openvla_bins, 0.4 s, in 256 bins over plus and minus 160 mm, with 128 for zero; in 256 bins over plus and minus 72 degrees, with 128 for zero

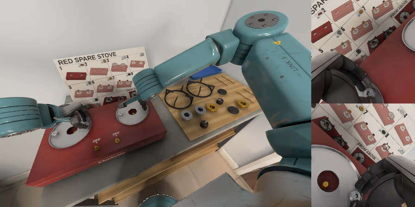R -56 7 491, 4 66 75, -28 -72 64, 22, tips 15 28 125, 24 65 126, 6 66 126. L -287 77 424, 5 66 75, 28 71 -64, 20, tips 15 -29 124, 24 -64 125, 6 -64 125. Base. Head -23 46. Camera 1275, 0 -70 -72

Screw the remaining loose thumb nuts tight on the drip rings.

126 126 125 126 107 100 57 128 128 128 128 128 128 128 128 128 126 125 126 126 107 100 54 128 128 128 127 128 128 128 127 128 128 128 128 128 128
